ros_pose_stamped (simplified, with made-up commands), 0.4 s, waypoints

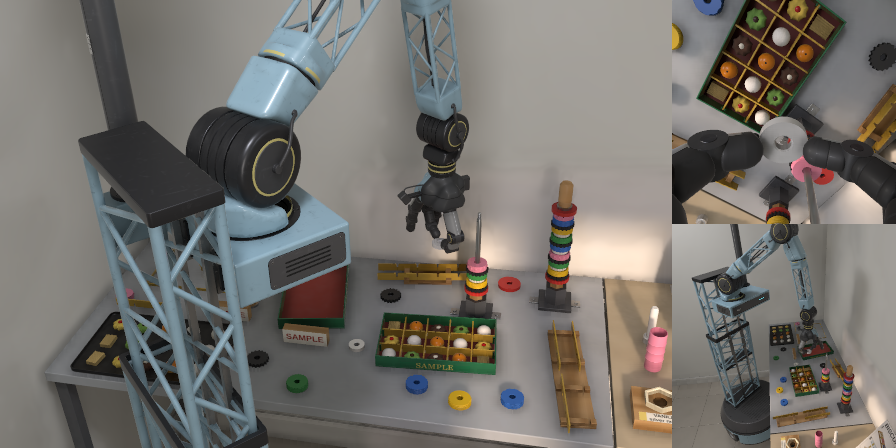R 573 140 1031, 0 0 -100, 22 97 0, 28, tips 0 -27 158, 30 95 176, 0 24 160, -30 95 176. Base. Camera -409 -1048 2009, 44 74 -51, 84 -54 -6
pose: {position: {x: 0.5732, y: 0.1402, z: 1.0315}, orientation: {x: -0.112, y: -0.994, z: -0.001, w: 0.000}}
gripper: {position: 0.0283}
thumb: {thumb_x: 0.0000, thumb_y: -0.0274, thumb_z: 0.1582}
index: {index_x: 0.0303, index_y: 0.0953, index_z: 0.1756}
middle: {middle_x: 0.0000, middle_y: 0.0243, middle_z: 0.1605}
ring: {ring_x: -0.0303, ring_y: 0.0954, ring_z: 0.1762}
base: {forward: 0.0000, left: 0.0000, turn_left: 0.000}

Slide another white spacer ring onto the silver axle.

pose: {position: {x: 0.7082, y: 0.1376, z: 1.0841}, orientation: {x: -0.170, y: -0.985, z: 0.000, w: -0.002}}
gripper: {position: 0.0135}
thumb: {thumb_x: 0.0000, thumb_y: -0.0219, thumb_z: 0.1559}
index: {index_x: 0.0303, index_y: 0.0954, index_z: 0.1755}
middle: {middle_x: 0.0000, middle_y: 0.0152, middle_z: 0.1564}
ring: {ring_x: -0.0303, ring_y: 0.0950, ring_z: 0.1763}
